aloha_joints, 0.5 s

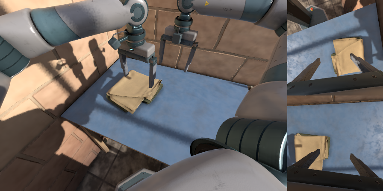R joints 130 68 -119 114 -72 91 105, 493 -414 230, -1 3 -100, -88 -47 -1, 128. L joints 102 -9 -83 86 100 -94 35, 481 -208 230, 2 -4 -100, 88 47 0, 127. Torso joints 646. Base. Head -29 49. Camera 124 -41 568, 58 -31 -76, -48 -88 0
[1.777, -0.159, -1.447, 1.509, 1.738, -1.638, 0.607, 1.00, 2.266, 1.186, -2.070, 1.998, -1.260, 1.597, 1.835, 1.00, 0.646, 0.000, 0.000, 0.000, -0.501, 0.852]

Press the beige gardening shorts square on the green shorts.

[1.810, -0.003, -1.399, 1.726, 1.808, -1.669, 0.683, 1.00, 2.375, 1.323, -2.010, 2.162, -1.194, 1.743, 1.913, 1.00, 0.646, 0.000, 0.000, 0.000, -0.498, 0.852]
